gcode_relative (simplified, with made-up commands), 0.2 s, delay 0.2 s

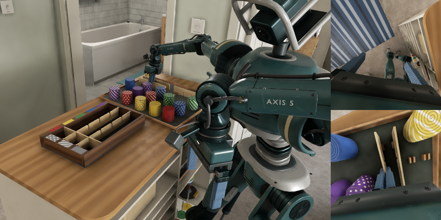R 188 -801 37, 9 -12 -99, -80 -60 0, 4. L 370 259 252, 0 0 -100, 0 -100 0, 110. Base. Camera 609 661 659, -30 -84 -46, -95 31 6

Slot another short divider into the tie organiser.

T1 G91 G1 X0.8 Y0.2 Z10.9 A0.0 B0.0 C0.0 S0.5
